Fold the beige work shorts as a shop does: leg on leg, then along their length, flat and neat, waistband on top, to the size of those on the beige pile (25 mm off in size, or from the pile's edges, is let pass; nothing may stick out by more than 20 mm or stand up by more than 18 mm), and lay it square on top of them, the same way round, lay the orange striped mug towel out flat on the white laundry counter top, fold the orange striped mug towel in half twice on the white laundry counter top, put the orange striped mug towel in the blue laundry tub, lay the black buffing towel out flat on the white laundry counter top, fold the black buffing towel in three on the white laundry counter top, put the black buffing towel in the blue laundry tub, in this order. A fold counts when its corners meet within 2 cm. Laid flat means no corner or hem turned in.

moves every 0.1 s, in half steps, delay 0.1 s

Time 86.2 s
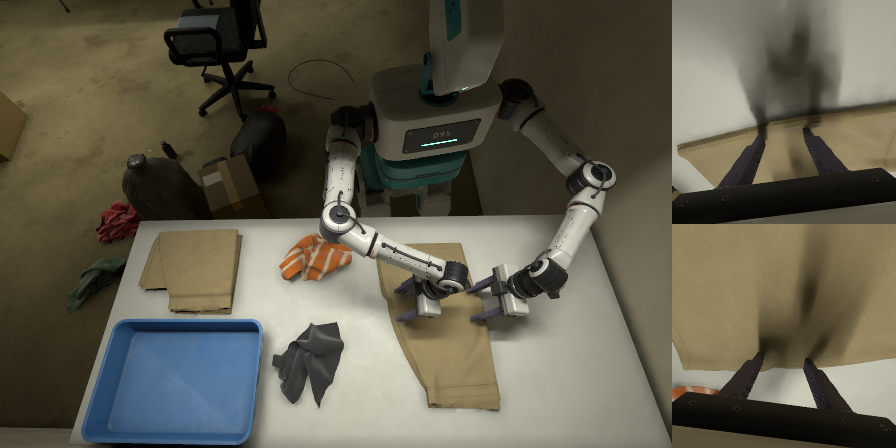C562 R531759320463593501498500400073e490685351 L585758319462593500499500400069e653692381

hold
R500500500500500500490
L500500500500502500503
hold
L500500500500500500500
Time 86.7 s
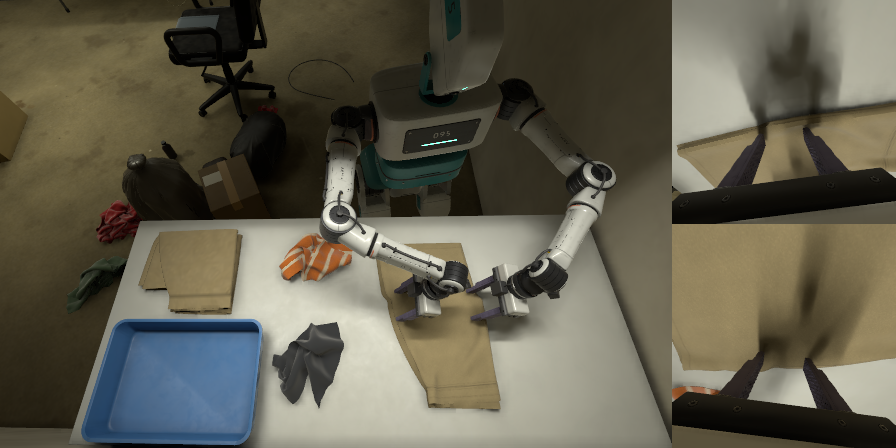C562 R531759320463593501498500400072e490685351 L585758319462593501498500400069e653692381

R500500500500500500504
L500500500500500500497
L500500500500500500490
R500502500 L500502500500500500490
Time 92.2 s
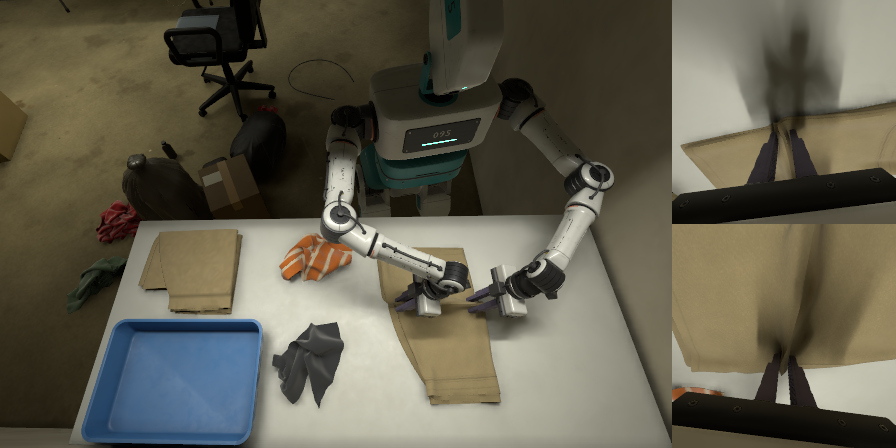C562 R531760320462593501498500400015e490686351 L584760319462593500499499400021e652693381

L501512502
hold
R499510498500500500492 L501512502502500499492
hold
hold
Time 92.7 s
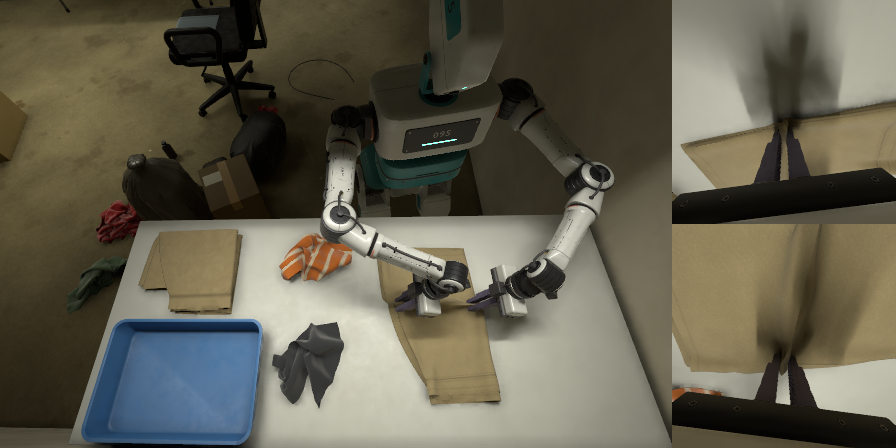C562 R531760320462593500498500400015e490686351 L584760319462593500499499400011e652693381

hold
hold
hold
R498510501502500499495 L501512502503500500490
R498510501502500499495
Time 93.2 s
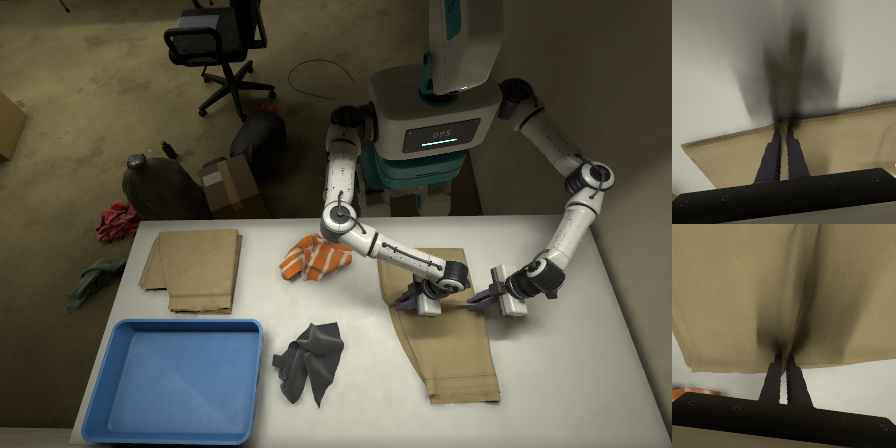C562 R531760320462593500498500400009e490686351 L584760319462593499499499400011e652693381

hold
L502514503
R499510498
L502514503
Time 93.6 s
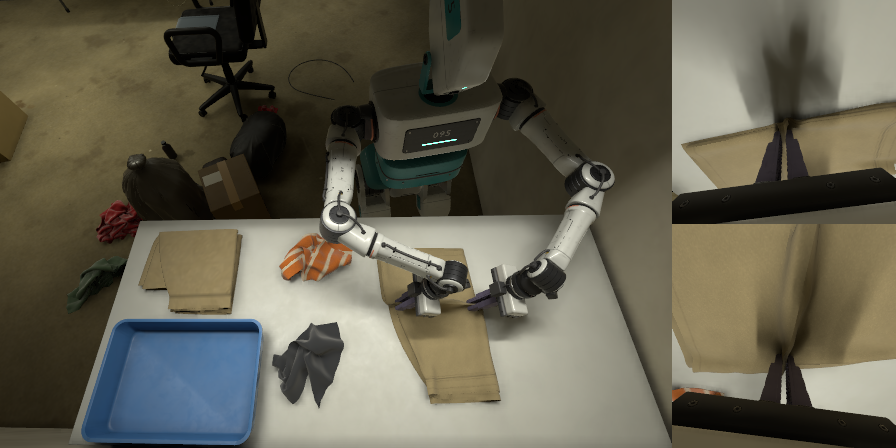C562 R531760320463593501498500400007e489686351 L584760319462592499499499400008e652693381

hold
L504514502
R497512500
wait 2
R497506500 L502508503
R497498500501500502500 L502500503
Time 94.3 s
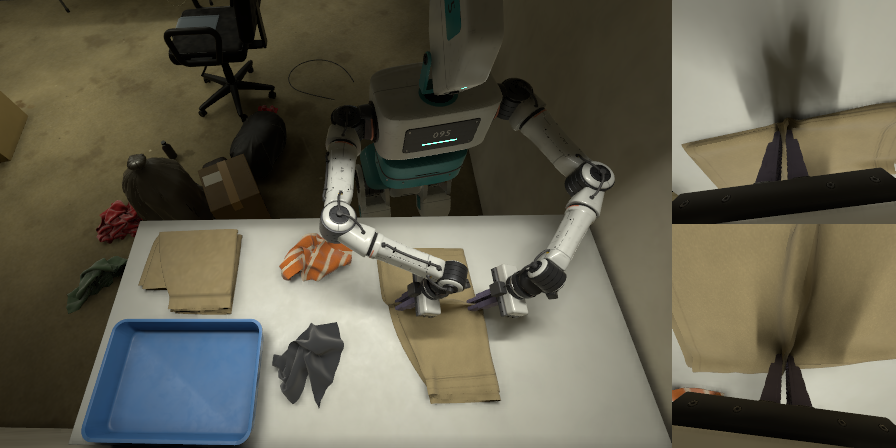C562 R531760320463593501498500400007e489686351 L584760319462592500499499400008e653693381

R497488500 L503490500
R500476500 L501482502
R500472500 L500476503
R500472500 L500472500
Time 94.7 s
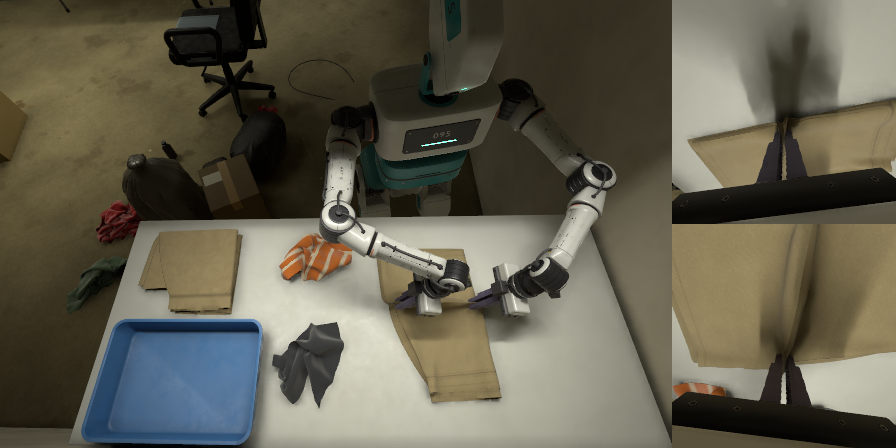C562 R531756320462593501498500400007e489684351 L585757319462593501499500400007e653692381

R499472498e498478501 L500470500502500499500
R499472498e503468500 L500470500
R500472500e501470502 L500472500
R500472500e501476502 L502472499
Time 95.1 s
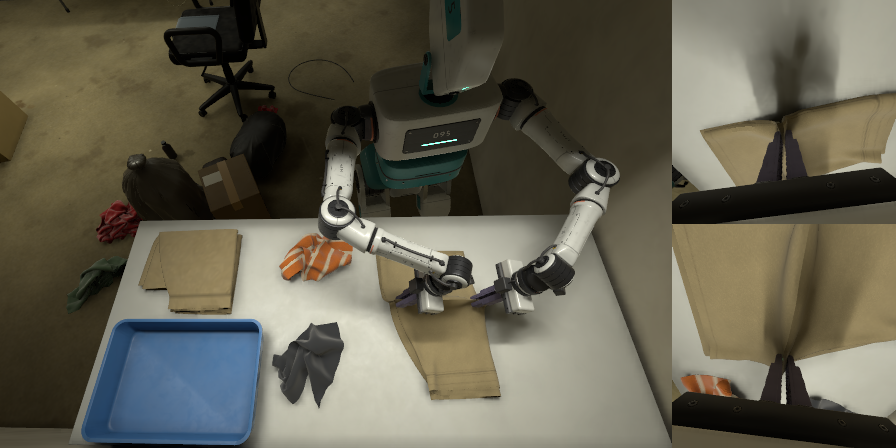C562 R531751320462593501498500400007e489680351 L585751319463593501499501400007e652688381

R498472501e501478502 L500472500
R500474500e500478503 L500474500
R500478500500498500500e504476502 L500478500
R500484500e502478503 L500484500
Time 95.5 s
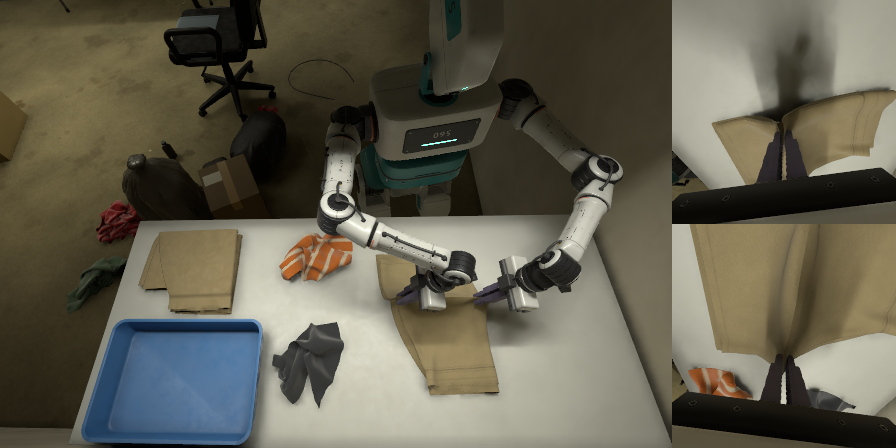C562 R531744320462593501498500400007e489674352 L585744319463593501499501400007e652686381

L500492500
hold
hold
hold
R500488500496500501500 L500490500496502498500
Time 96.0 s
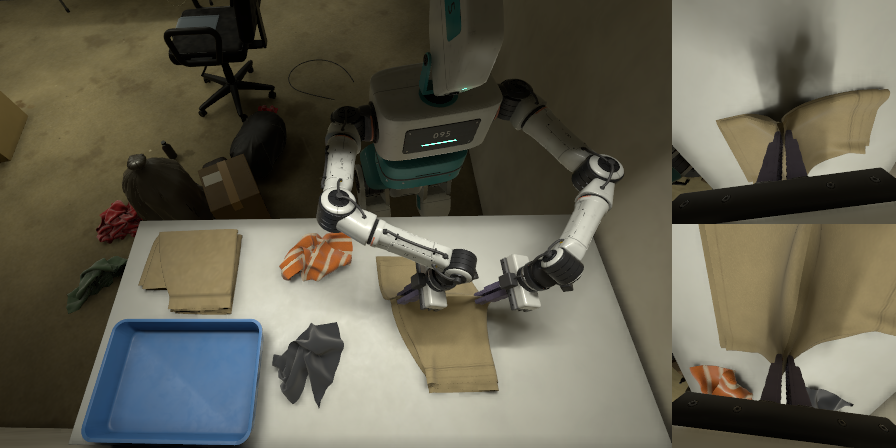C562 R531742320462593501499500400007e489671352 L585743319463593501499501400007e652685380

R499476498493500500500 L500476500493502498500
R499462498490500500500e493464508 L502460499490500500500
R500452497487500500500e494448512 L500452497487500502500
R502446499486500501500e494454512 L499448498486500501500
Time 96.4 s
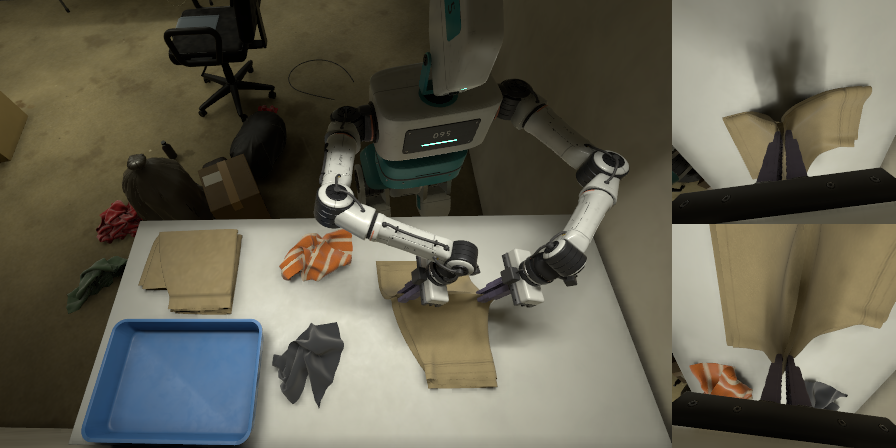C562 R531736320462592495499494400007e488667353 L585736319463593496498495400007e654682381

R500448500486500501500e494462512 L500448500484500499500
R500448500486500501500e494458515 L498448501484500499500
R500448503486500501500e499450518 L498446501486500501500
R500446503486500501500e494454519 L500446500486502501500
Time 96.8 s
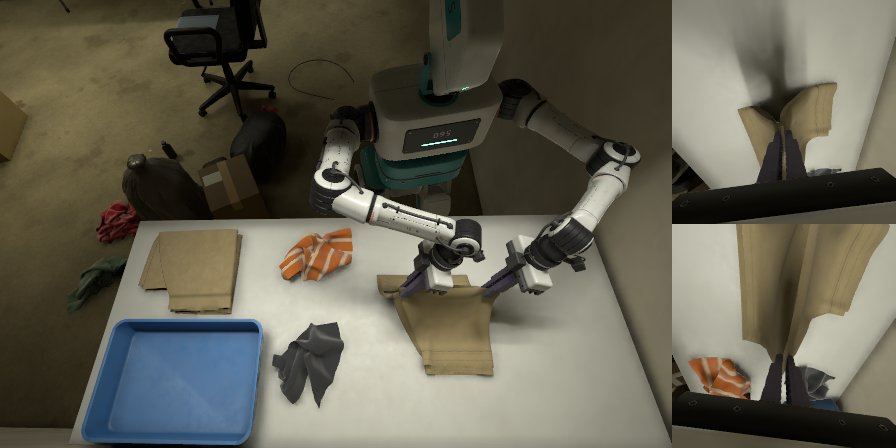C562 R531724320462591484499483401007e487658356 L585725319464592485499483401007e658677384

R500446500483500500500 L501448502484500502500
R500446500480500500500 L498446501480500500500
R498446501476500501500 L498446501476500501500
R498444501473500500500e493454528 L498444501473500500500
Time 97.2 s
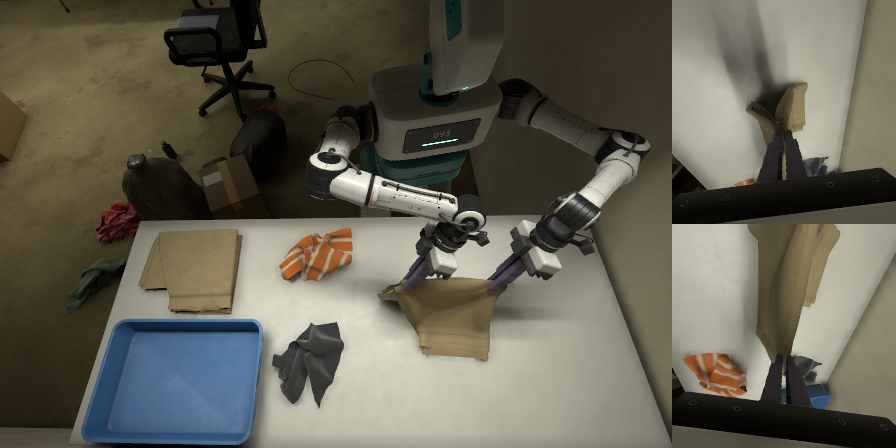C562 R531713320462588471499469405007e485649360 L584713319463589472498469405006e662672388

R500444503473500500500e496444535 L497444502473502500500
R498444504473502500500e495452534 L495444504473502500500
R496446505473502500500 L496448505473500500500
R493450508476500501500 L493450508474500502500
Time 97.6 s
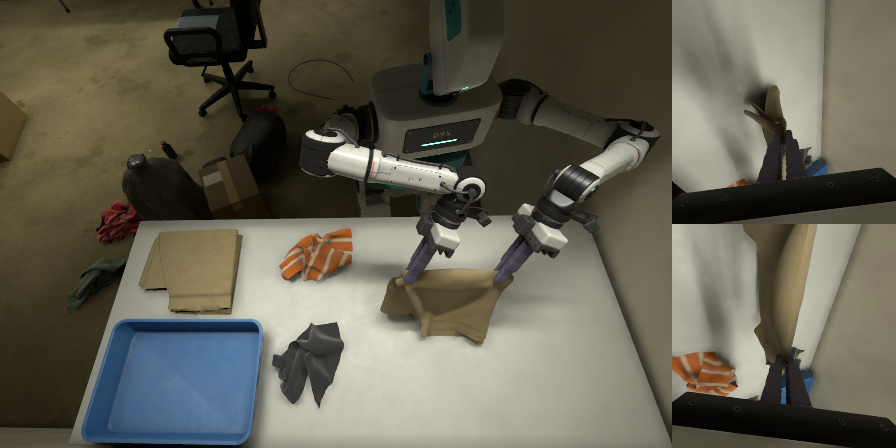C562 R531700321462580454499449414007e484639367 L584701320463581454498450413006e666669392

R492452513477500500500e490464533 L491450512476500501500
R489454516477500500500e491454542 L488452517477500500500
R486454521478500501500e487462540 L484454522477500500500
R479456526478500501500e481472534 L481458524478500501500
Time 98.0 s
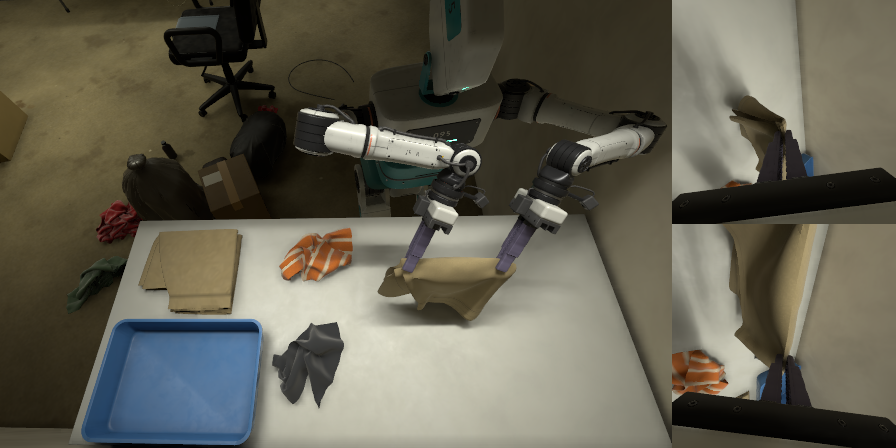C562 R529690324462570440499435424007e482631374 L581690323462571440498435424006e670666396

R478460527480500500500 L478460527480502500500
R480468523483500500500 L481468524483502500500
R486478518488502501500 L486478518487500500500
R494488509 L492490509
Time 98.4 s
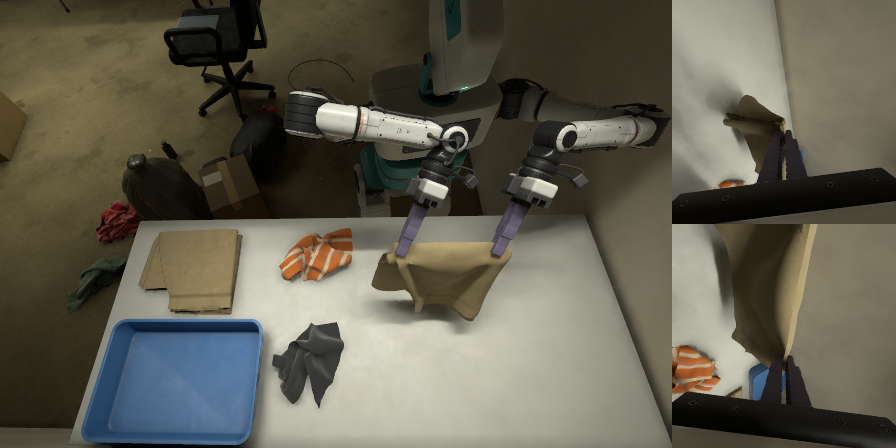C562 R524682329462561430500425434006e477626380 L577682328462562431498425434006e671663399

R497496502498500501500 L497496502498500501500
hold
R500500500
hold
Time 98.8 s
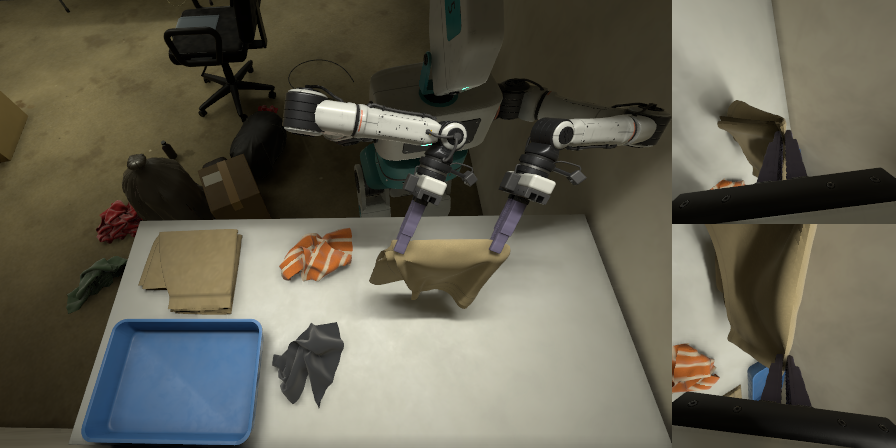C562 R524681330461560430500424435006e476625382 L576681329462561430498424435006e671662399

hold
hold
hold
hold
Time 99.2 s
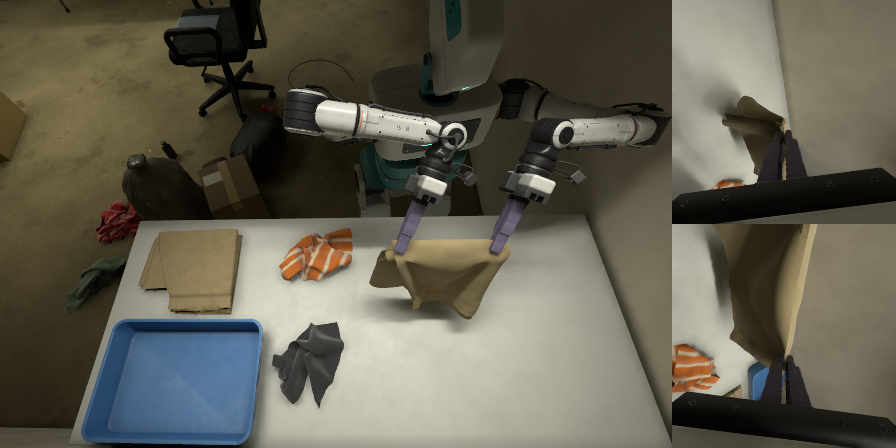C562 R524681330461560430500424435006e477625381 L576681329462561430498424435006e671662399

hold
B498500500
B491500500
B479500500
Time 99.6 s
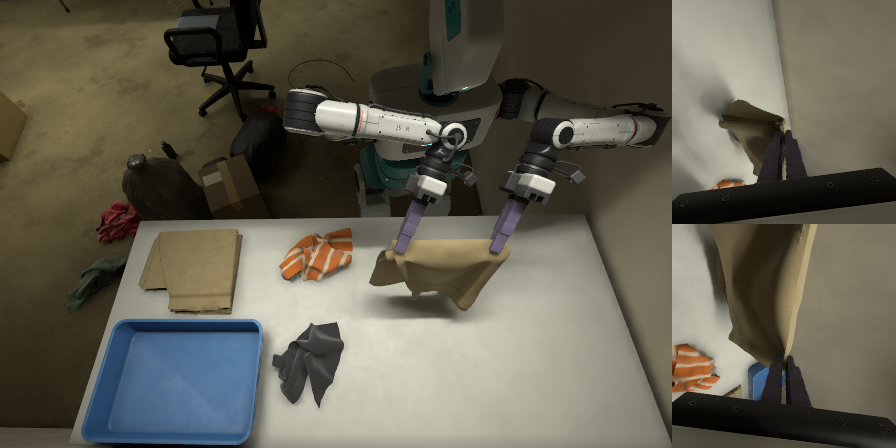C562 R524681330461560430500424435006e477625382 L576682329462561430498424435006e671662399

L499496506497500500500 B466500500
L499496506 B455500500
B446500500
B441500500
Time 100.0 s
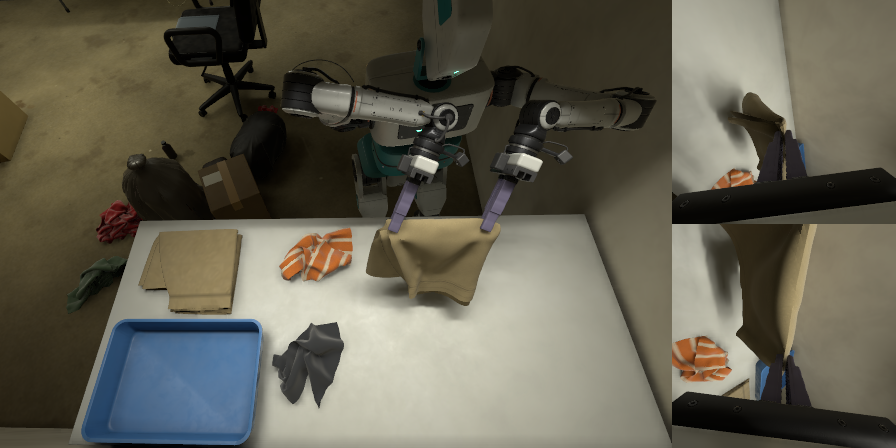C562 R521681346461560430500424435006e474625395 L574682345462560430498424435006e668662412

B438500500
B438500500
B440500500
B445500500
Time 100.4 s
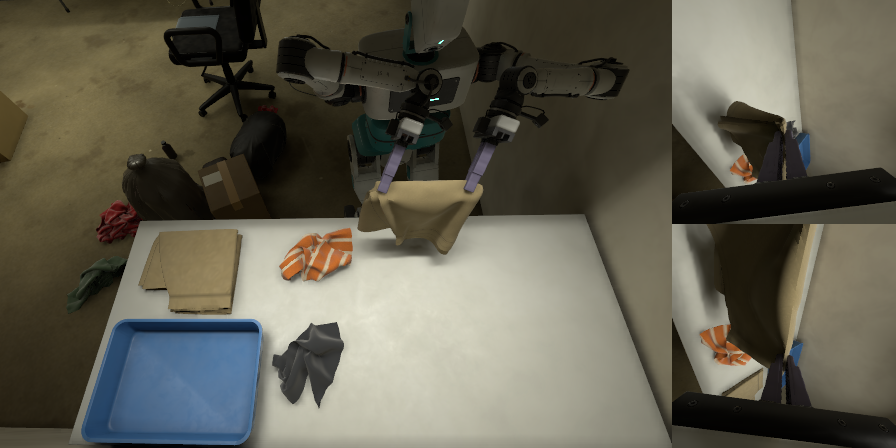C562 R516681374461560430500424435006e470625422 L569681373462560430498424435006e664662439

B452500501
B462500501
B473500500
B485500499
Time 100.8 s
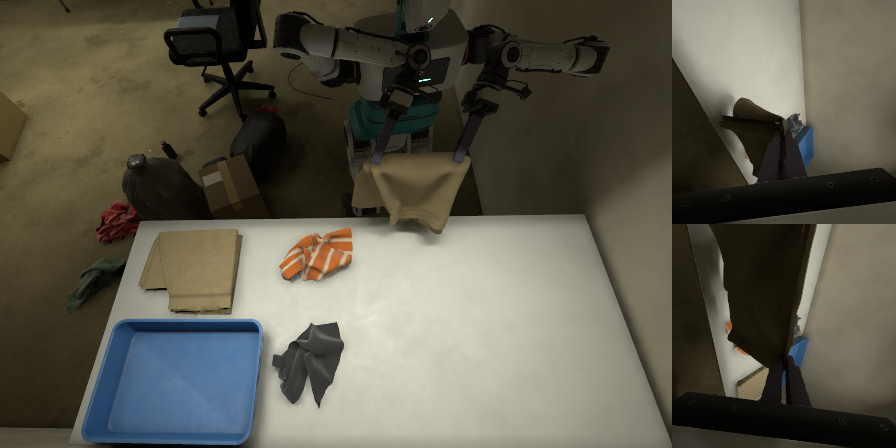C562 R513681394461560429500424435006e466625443 L566681393462560430498424435006e660662461

B496500498
B501500495
B501500488
B500500480
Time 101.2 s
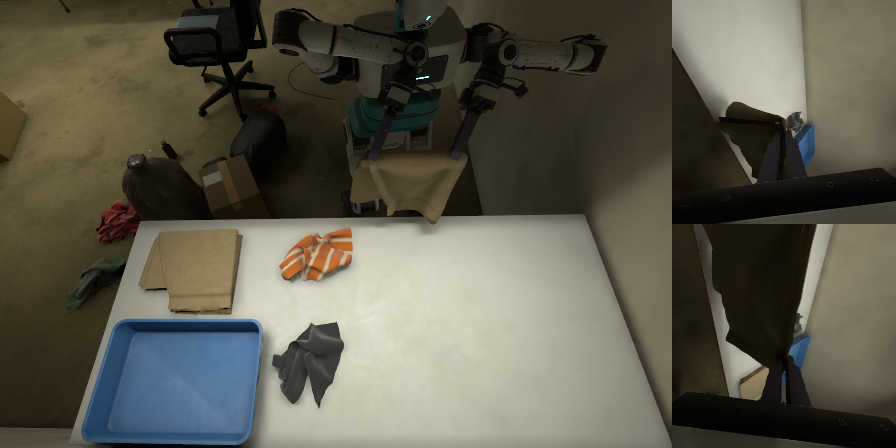C562 R511681395461560430499424435006e465625448 L564682394461561431497424435006e659662464

B500500473
B499500467
B499500460
R497498502 L498498501 B500500454
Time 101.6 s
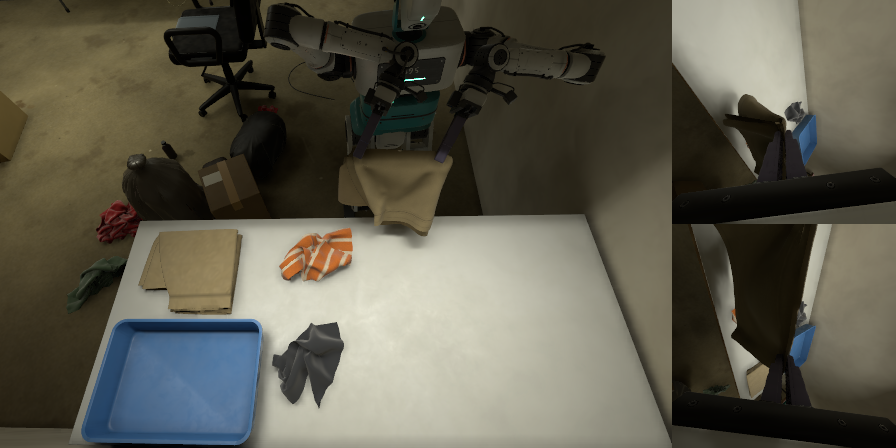C562 R501681399454560434493424436006e460625454 L553682393455560434492424436006e655662455

B500500449
B500500444
B500500438
L498498501 B500500434
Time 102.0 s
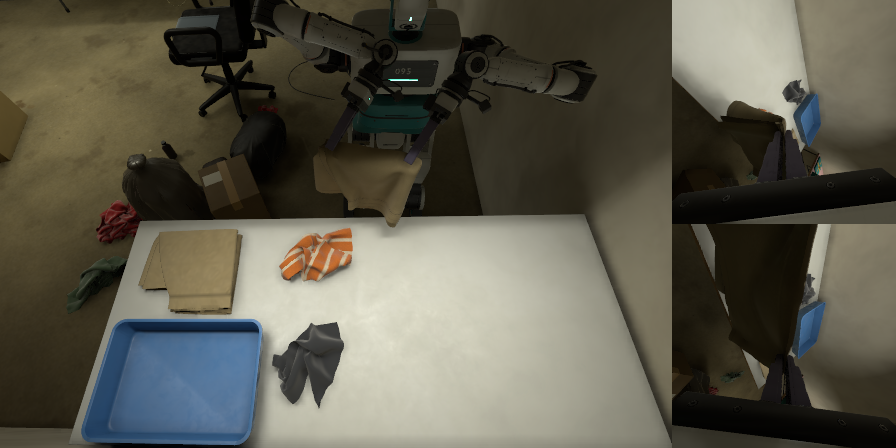C562 R484681406446560441484424437006e451625468 L535681392446560441483424437006e643662438

L498500501 B500500430
B500500426
B500500423
B500500421
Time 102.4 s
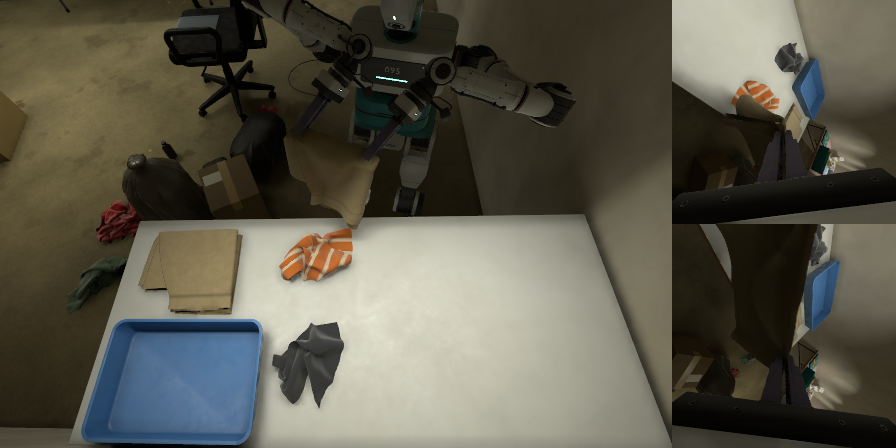C562 R462681421434560454471424442006e442625489 L509681397435560454470424443006e624662418

R498500501500502500500 B500500420
B500500419
B500500418
L500498503 B500500418
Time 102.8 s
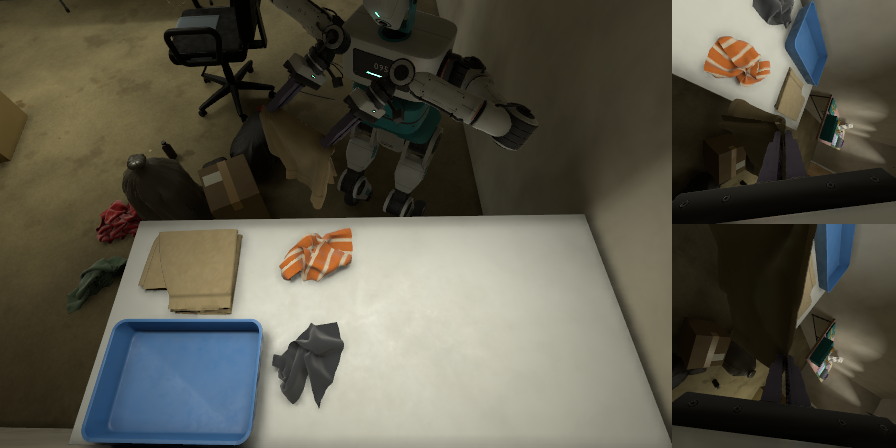C562 R438681448424560475456424452006e438625514 L477682411425560474455424453006e597662401

B500500418
B500500419
B500500421
B500500424
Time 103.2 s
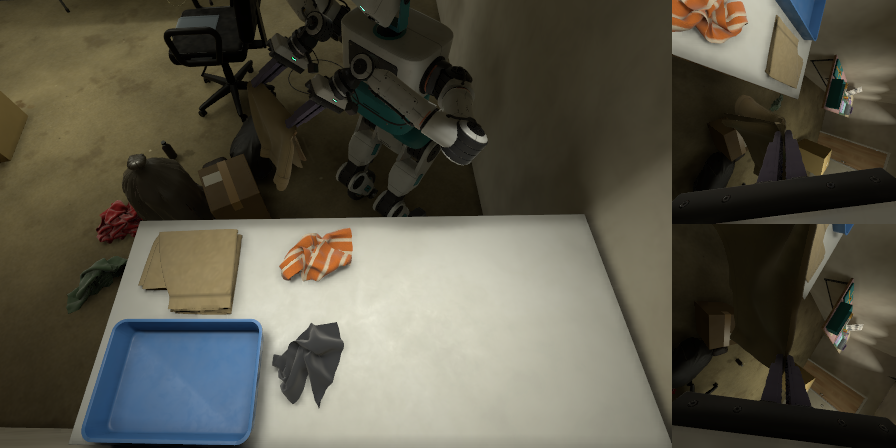C562 R424681476420560495445424465006e441625541 L452681431420560494445424466006e566662391

B500500427
L502500499 B500500431
R502498499 B500500435
B500500439
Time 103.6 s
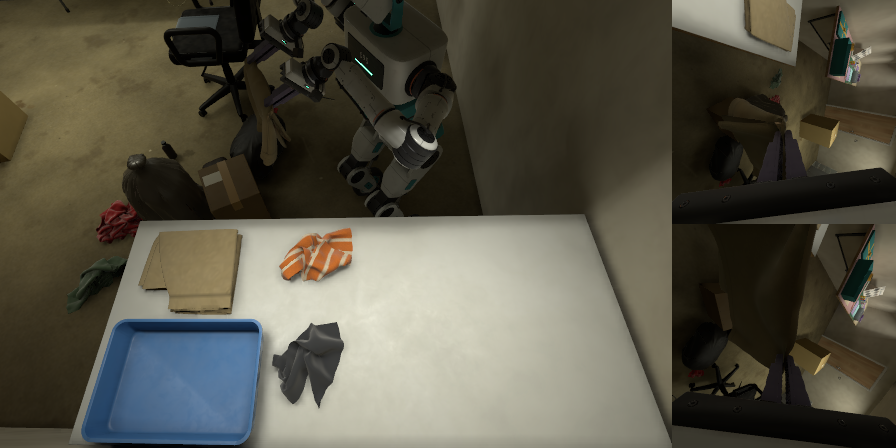C562 R418681503421560512439424478006e449625563 L436682453421560511439424479006e537662389

L502498499 B500500444
B500500450
B500500455
B500500461
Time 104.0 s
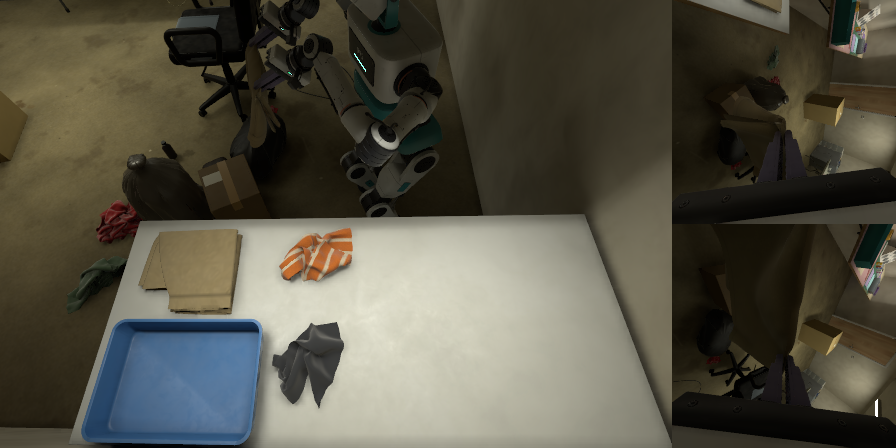C562 R418681522424560524436424487006e459625578 L427681470424560523436424489006e515662392

B500500468
R502500499 B500500475
B500500481
L500500497 B500500488
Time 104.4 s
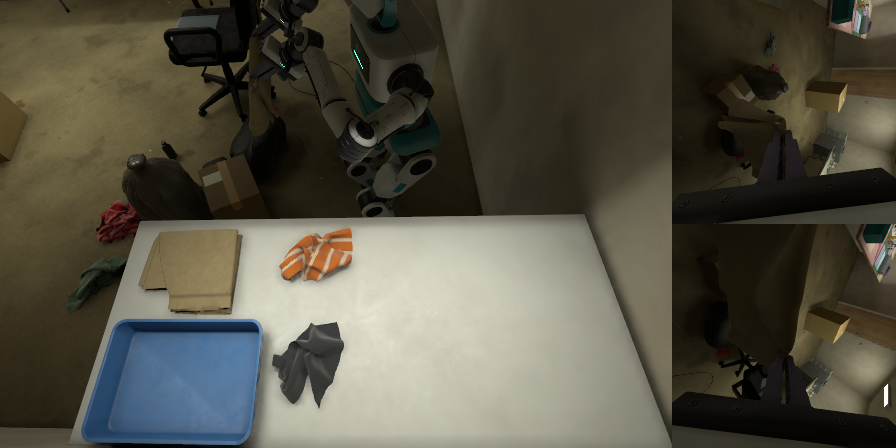C562 R419681536427560532435424494006e466625587 L423681483427560531435424496006e502662395

R499500498
hold
L502498499
hold
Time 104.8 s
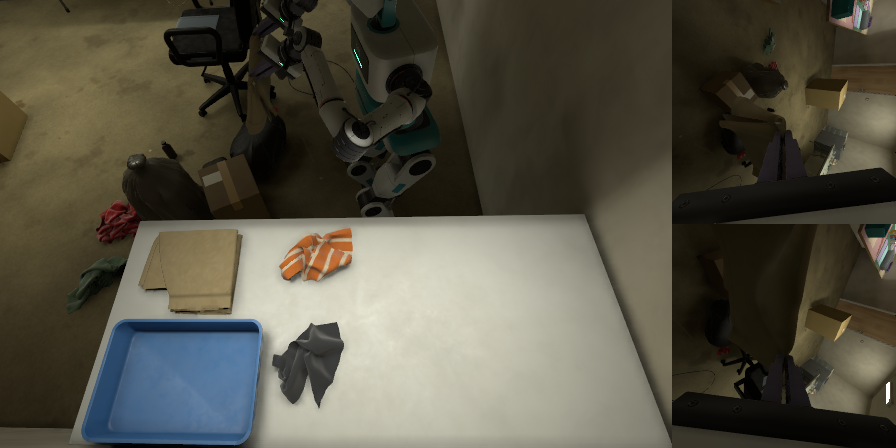C562 R419681537427560534435424495006e467625588 L423681484427560533435424496006e500662396

hold
hold
hold
hold
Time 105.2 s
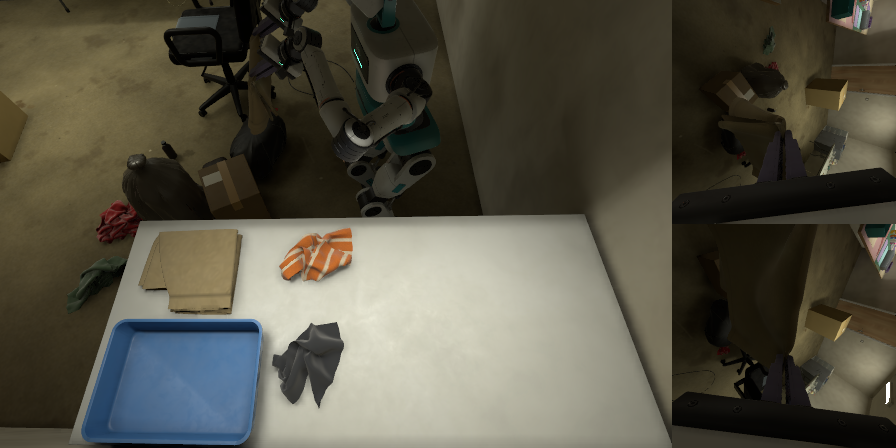C562 R419681537427560534435424495006e467625588 L423681484427560533435424497006e500662396

hold
hold
hold
hold
